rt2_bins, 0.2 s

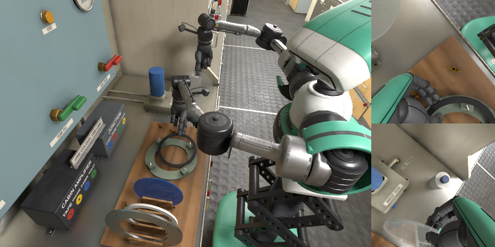R 456 -295 208, -4 59 -81, 4 -80 -59, 0, tips 14 39 123, 24 52 125, 6 55 125, -10 43 56, -22 42 51. L 474 -47 55, -5 73 -68, -3 68 73, 19, tips 15 -30 124, 24 -64 125, 6 -64 125, -10 -40 66, -22 -39 60. Base. Camera 325 604 722, 14 -72 -68, -97 -23 4

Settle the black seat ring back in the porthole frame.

0 128 128 128 128 128 128 255 128 128 128 128 128 128 128 128 128 128 128 128 128 128 128 128 132 129 128 128 128 204 128 128 128 128 128 128 128 128 128 128 128 128 128 128 128 128 128 128
